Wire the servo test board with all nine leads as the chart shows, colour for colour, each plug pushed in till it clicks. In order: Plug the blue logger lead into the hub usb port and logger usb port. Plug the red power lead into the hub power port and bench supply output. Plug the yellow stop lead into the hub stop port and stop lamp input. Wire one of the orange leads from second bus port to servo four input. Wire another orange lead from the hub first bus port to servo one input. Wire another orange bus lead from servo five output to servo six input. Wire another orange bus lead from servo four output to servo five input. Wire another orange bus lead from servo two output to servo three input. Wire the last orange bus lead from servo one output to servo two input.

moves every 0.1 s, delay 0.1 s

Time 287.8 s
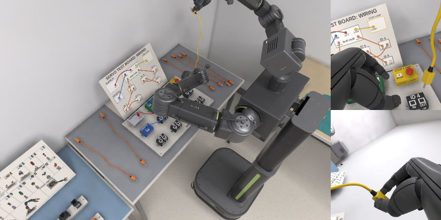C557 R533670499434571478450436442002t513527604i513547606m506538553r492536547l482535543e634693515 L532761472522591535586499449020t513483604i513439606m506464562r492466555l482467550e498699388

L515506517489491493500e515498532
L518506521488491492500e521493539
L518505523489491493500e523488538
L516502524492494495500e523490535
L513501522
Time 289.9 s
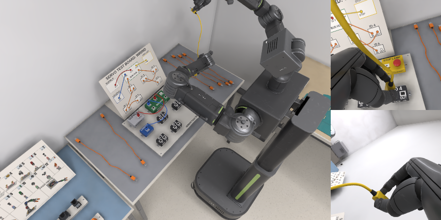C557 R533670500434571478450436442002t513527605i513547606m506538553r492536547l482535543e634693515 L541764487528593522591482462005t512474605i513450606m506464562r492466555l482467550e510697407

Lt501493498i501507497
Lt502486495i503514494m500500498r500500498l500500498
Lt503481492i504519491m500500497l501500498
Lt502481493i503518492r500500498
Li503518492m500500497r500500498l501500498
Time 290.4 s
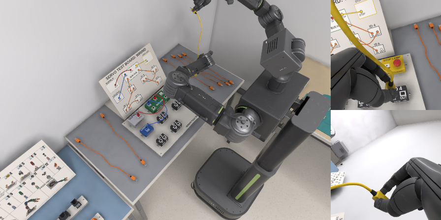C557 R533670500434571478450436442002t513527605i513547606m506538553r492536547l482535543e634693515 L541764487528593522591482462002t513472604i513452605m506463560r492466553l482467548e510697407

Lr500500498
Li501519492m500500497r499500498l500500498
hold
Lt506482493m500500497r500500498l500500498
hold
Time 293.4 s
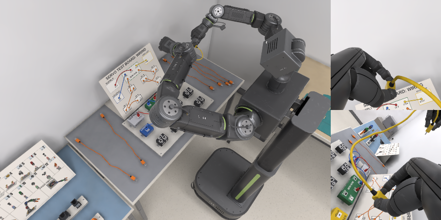C557 R538731505474597496434479428002t513528605i513547606m506538553r492536547l482535543e637705516 L500694467488581557575546451002t511472604i517453605m506462553r492464547l482465543e500674358

R467525454506499491500 L522444516515507519500e506488510
R468526454505499491500 L527447521515507519500i504517492e506488517
R469525456505499491500 L529449523515507519500e507488521
R471523458505499491500 L529453522514507518500
R476518466504499493500 L524462517511505514500
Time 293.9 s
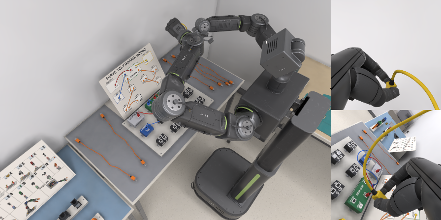C557 R525741487488599503433494426002t514528605i513547606m506538553r492536547l482535543e619704514 L508672475475563574554572457002t516472604i513453605m506462553r492464547l482465543e502668361

R483512475503499495500 L518472512508504510500t500481493
R491507485 L511484507505502506500
hold
hold
R501500499501500501500
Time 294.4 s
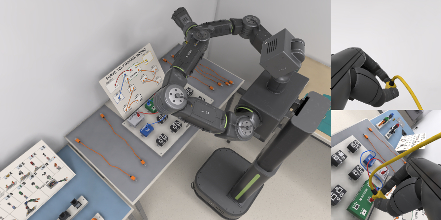C557 R519746479494600506434500425002t514528605i513547606m506538553r492536547l482535543e608704510 L513663479471553580543582462003t515473604i513453605m506462553r492464547l482465543e504666366

L501499499501500500500
Rt501521491i503482492
hold
R501499499500500500500
hold
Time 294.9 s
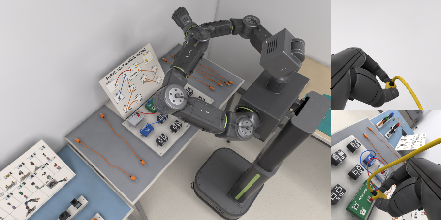C557 R519746479493600506434500425001t511529604i517548606m506538553r492536547l482535543e608704510 L513662479471552581543582463003t515473604i514453605m506462553r492464547l482465543e504666367

Rt506518493i500480491
hold
Rt509518493 L502499499t500480493
Ri503481492
hold
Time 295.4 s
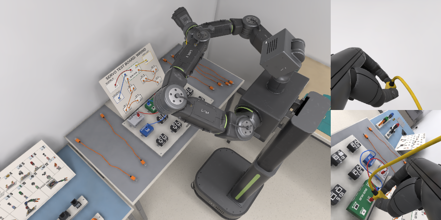C557 R519746479493600506434500425002t513529604i513548606m506538553r492536547l482535543e608704510 L513663479471552581543582463003t513473604i514453605m506462553r492464547l482465543e504666367

hold
Ri499479490
Rt503515495i497480491
Rt502506499i499493498 Lt504480492i503517493
Rt501500500i503500500
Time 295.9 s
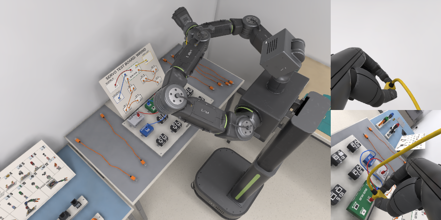C557 R519746479493600506434500425002t514528604i515548606m506538553r492536547l482535543e608704510 L513662479471552581543582463003t511473604i514453605m506462553r492464547l482465543e504666367

Rt500500499i503501500
Rt500499499i501502500
Rt500498500i502502500
Rt500495500i500506499m500499502r500500501l500500501
Rt499489500i497512499m500500505r500498503l501498502 Lt504482493i503519491
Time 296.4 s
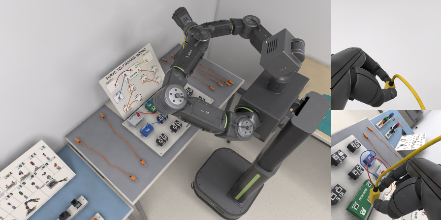C557 R519746479493600506434500425006t514525604i519551607m506538553r492536547l482535543e608704510 L513662479471552581543582463002t512471604i514452606m506462553r492464547l482465543e504666367

Rt499489500i495512499m500500505r500499505l500498504
Rt499494500m500500505r500499503l500499503
Ri497502500m500499504r500500502
Ri498500500m500499503r500500502l500500501
Rl500500501
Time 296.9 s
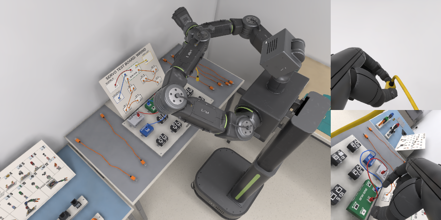C557 R519746479493600506434500425022t513515604i514564606m506537561r492534552l482533547e608704510 L513662479471552581543582463002t513472604i515452605m506462553r492464547l482465543e504666367

Rm500500501r500500502l500500501
R502498500499501500500r500500502l501500501
R504495503498504500500l501500501
R507491506497508499500l500500501
R511486511494513499500r500500501l500500502
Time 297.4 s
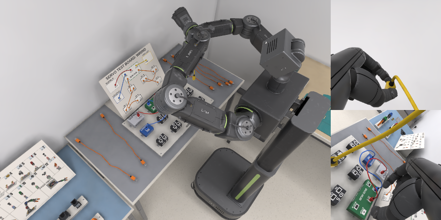C557 R520745480494600505432500426022t513515604i513563605m506536562r492534555l482533548e609703510 L513662479471552581543582463002t513472604i515452605m506462553r492464547l482465543e504666367

R515484514492517498500e520491507
R516486515491520498500
R516491514490522498500
R515496512490523498500
R514499511490523498500
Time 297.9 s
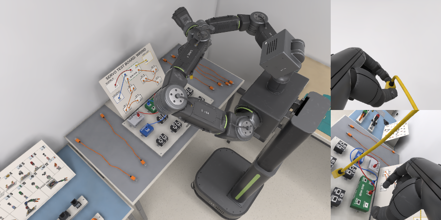C557 R525740485496600495416494446022t513515604i513563605m506536562r492534556l482533550e617701513 L514662479471552581543582463002t513472604i515452605m506462553r492464547l482465543e504666367

R514501511490523498500
R514502511490523498500
R514502511490523498500
R514502510490523498500
R514502510490523498500e520495502 Lt505481493i502518492
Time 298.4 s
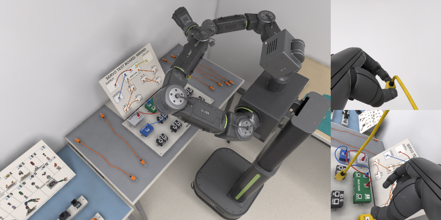C557 R531741490495598483403491477022t513515604i513563605m506536562r492534556l482533550e628701515 L513662480471552581543582463002t513472604i515452605m506462553r492464547l482465543e504666367

R514503509490523498500
R512503507490523498500
R509505505490523498500
R504507501490523498500
R499509497490523498500 Lt501481493
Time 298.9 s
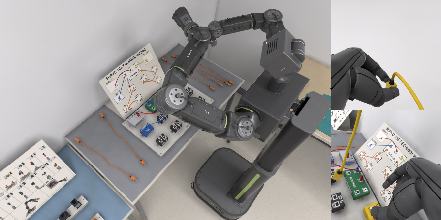C557 R535743493490595471401493511022t513515604i513563605m506536562r492534556l482533550e636699516 L514662480471552581543582463002t516472604i514452605m506462553r492464547l482465543e504666367

R496510493490523498500
R495510492491522498500
R496508492492518498500
R497506494494513499500 Lt499481492
R498503495497508500500 L501499499
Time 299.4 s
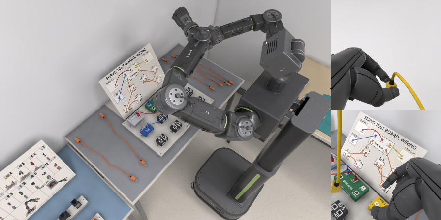C557 R533746491483591463408499540022t513515604i513563605m506536562r492534556l482533550e636700516 L513662480471552581543582463002t516472604i514452605m506462553r492464547l482465543e504666367

hold
hold
R501500499
hold
hold
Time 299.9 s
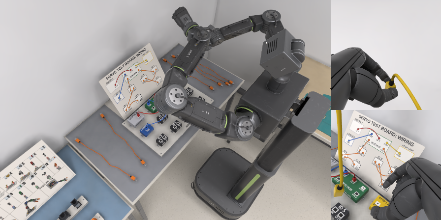C557 R533747490481591462410499544022t513515604i513563605m506536562r492534556l482533550e635700516 L513662480471552581543582463002t514472604i514452605m506462553r492464547l482465543e504666367

hold
hold
hold
hold
hold
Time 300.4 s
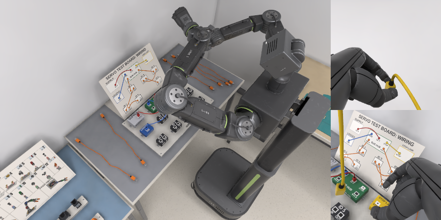C557 R533747490481591462410499544022t513515604i513563605m506536562r492534556l482533550e635700516 L513662480471552581543582463002t514472604i514452605m506462553r492464547l482465543e504666367

hold
hold
hold
hold
hold
hold
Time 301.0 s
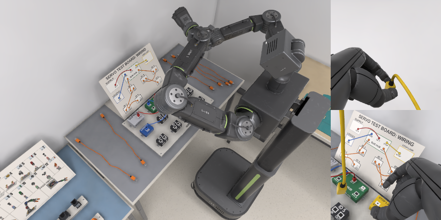C557 R533747490481591462410499544022t513515604i513563605m506536562r492534556l482533550e635700516 L513662480471552581543582463002t513472604i514452605m506462553r492464547l482465543e504666367

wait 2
R500499498499498500500
R499500497499495501500t500505500i500494499r500500499
R497501495498489503500t500502500i499498500r500499500
R496502493497485505500t500506499i500494499r500500499
R495502492496482506500t500499500i500502500r500500501
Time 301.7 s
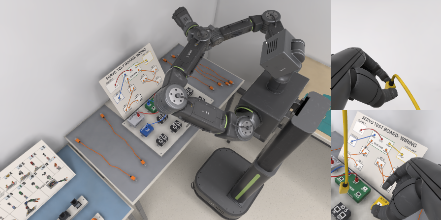C557 R532747489482590460408499540017t513518604i513560605m506536562r492534555l482533550e635701516 L514662480471552581543582463002t513472604i514452605m506462553r492464547l482465543e504666367

R494501492495480507500i500502500
R493501491495479508500
R493501491495479508500e489520499
R493502491495479508500e486523498
R493502491495479508500r500500499e485524497
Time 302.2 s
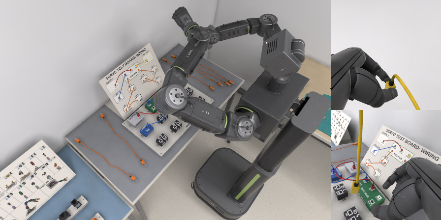C557 R530748486486586451401492514019t513517604i513561605m506536562r492534556l482533550e633707516 L514662480471552581543582463002t513472604i514452605m506462553r492464547l482465543e504666367

R494502490495479508500e483525496
R494501489495480508500
R496501487496483507500
R498501484497487505500
R501500481498492503500
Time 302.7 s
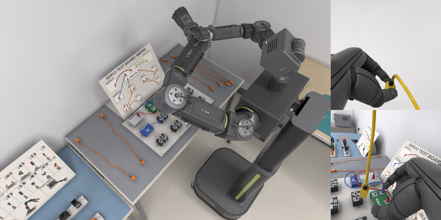C557 R527749482493581442403482486019t513517604i513562605m506536562r492534555l482533550e627716515 L513662480471552581543582463002t513472604i514452605m506462553r492464547l482465543e504666367

R504499480
R504499482
R504500486
R503500491
hold
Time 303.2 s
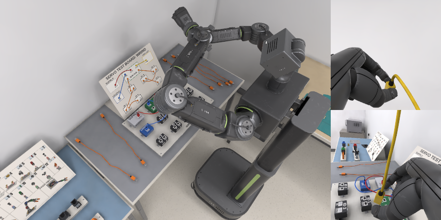C557 R528749475495580440404479480019t513517604i513562605m506536562r492534555l482533550e626718514 L514662480471552581543582463002t513472604i514452605m506462553r492464547l482465543e504666367

hold
hold
hold
hold
hold
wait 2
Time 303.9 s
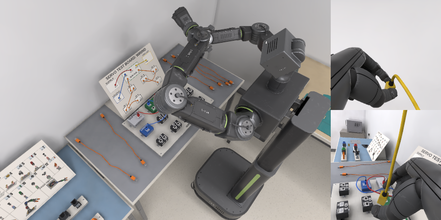C557 R528749474495580440404479480019t513517604i513562605m506536562r492534555l482533550e626718514 L513662480471552581543582463002t513472604i514452605m506462553r492464547l482465543e504666367

hold
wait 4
R500499500
R500499500501500501500
R500499500
R500499500
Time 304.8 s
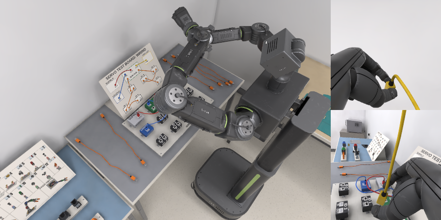C557 R528749475495580440404479480019t513517604i513562605m506536562r492534555l482533550e626718514 L513662480471552581543582463002t513472604i514452605m506462553r492464547l482465543e504666367

hold
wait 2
Rt500504500i500496500
hold
Rt500504500i500496500
Rt500503500i500496500
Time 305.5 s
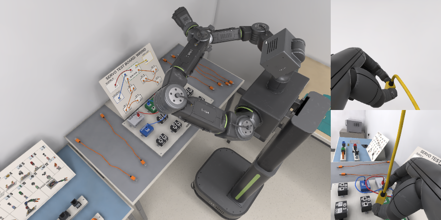C557 R528749475495580441404479480014t513521604i513558605m506536562r492534555l482533550e626718514 L513662480471552581543582463002t513472604i514452605m506462553r492464547l482465543e504666367

Rt500503500i500496500
Rt500503500i500496500
Rt500503500i500496500
Rt500503500i500496500
Rt500503500i501496500
Rt500503500i501495500
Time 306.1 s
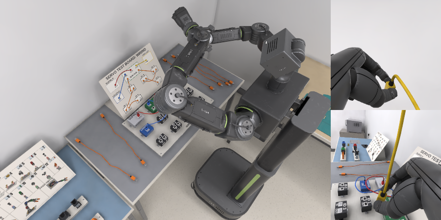C557 R528749475495580441404479480007t513525604i513552605m506536562r492534555l482533550e626718514 L513662480471552581543582463002t513472604i514452605m506462553r492464547l482465543e504666367

Rt500504500
Rt500502499i500497499
Rt501510497i501491496m500500499r500500499l500500498
Rt502516494i503484493m500500497r500500497
Rt502518493i503483492l501500498
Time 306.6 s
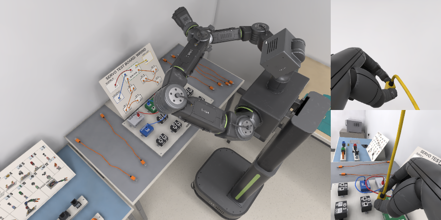C557 R528749475495580441404479480003t513527604i513549605m506536562r492534555l482533550e626718514 L513662480471552581543582463002t513472604i514452605m506462553r492464547l482465543e504666367

Rt502518493m500500497r500500498l501501498
Rm500500497r500500498
Rr500500498l500500498
Ri503483493m500500497r500500498l500500498
hold
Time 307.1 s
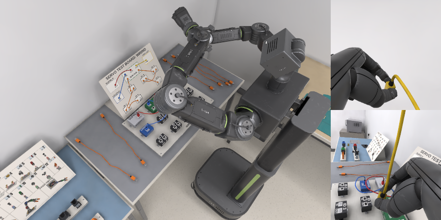C557 R528749475495580441404479480001t513528604i514548605m506537557r492534551l482534546e626718514 L513662480471552581543582463002t513472604i514452605m506462553r492464547l482465543e504666367

Rm500500498r500500498l500500498
Le494512505
Rm500501498r500501498l500501498 Le488524510
Le484535514
L500500499e484540517
